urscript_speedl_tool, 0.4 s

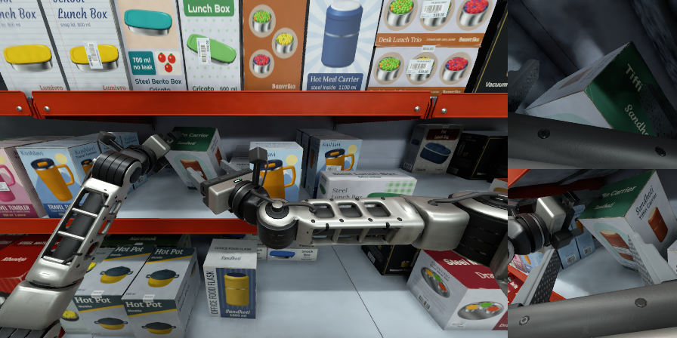R -104 138 376, -67 -17 72, 73 0 68, 75. L -272 121 523, -4 2 100, 76 -65 5, 110. Camera 1366, 0 34 94, 100 0 0

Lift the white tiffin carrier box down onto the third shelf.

speedl(in_tool([0.010, -0.012, 0.029, 0.00, 0.00, 0.00]), a=5) # right
rq_move(81) # right
speedl(in_tool([-0.035, 0.038, -0.051, 0.01, 0.02, 0.01]), a=5) # left
rq_move(0) # left
